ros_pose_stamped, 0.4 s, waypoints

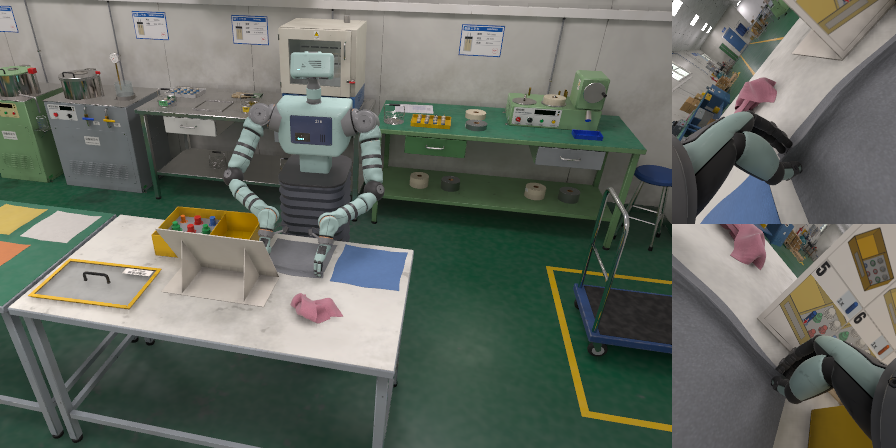R 490 -117 11, 1 0 -100, 100 -8 1, 3, tips 14 35 101, 17 49 103, 3 52 104. L 506 114 13, 1 0 -100, -100 8 -1, 22, tips 13 -23 104, 18 -56 105, 4 -58 105. Base. Camera 2186 444 1232, -85 -13 -50, -16 99 1
right_pose: {position: {x: 0.4900, y: -0.1173, z: 0.0111}, orientation: {x: 0.736, y: 0.677, z: 0.003, w: 0.002}}
right_gripper: {position: 0.0027}
right_thumb: {thumb_x: 0.0139, thumb_y: 0.0349, thumb_z: 0.1013}
right_index: {index_x: 0.0172, index_y: 0.0487, index_z: 0.1034}
right_middle: {middle_x: 0.0034, middle_y: 0.0518, middle_z: 0.1036}
left_pose: {position: {x: 0.5059, y: 0.1140, z: 0.0126}, orientation: {x: -0.677, y: 0.736, z: -0.002, w: 0.002}}
left_gripper: {position: 0.0222}
left_thumb: {thumb_x: 0.0128, thumb_y: -0.0225, thumb_z: 0.1040}
left_index: {index_x: 0.0175, index_y: -0.0564, index_z: 0.1050}
left_middle: {middle_x: 0.0036, middle_y: -0.0582, middle_z: 0.1051}
base: {forward: 0.0000, left: 0.0000, turn_left: 0.000}

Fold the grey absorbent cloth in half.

right_pose: {position: {x: 0.4867, y: -0.1172, z: 0.0075}, orientation: {x: 0.736, y: 0.677, z: 0.002, w: 0.001}}
right_gripper: {position: 0.0152}
right_thumb: {thumb_x: 0.0133, thumb_y: 0.0282, thumb_z: 0.1033}
right_index: {index_x: 0.0172, index_y: 0.0530, index_z: 0.1045}
right_middle: {middle_x: 0.0034, middle_y: 0.0541, middle_z: 0.1047}
left_pose: {position: {x: 0.5018, y: 0.1150, z: 0.0079}, orientation: {x: -0.678, y: 0.735, z: 0.000, w: 0.001}}
left_gripper: {position: 0.0000}
left_thumb: {thumb_x: 0.0145, thumb_y: -0.0453, thumb_z: 0.0969}
left_index: {index_x: 0.0173, index_y: -0.0422, index_z: 0.1010}
left_middle: {middle_x: 0.0037, middle_y: -0.0499, middle_z: 0.1030}
base: {forward: 0.0001, left: 0.0008, turn_left: 0.000}
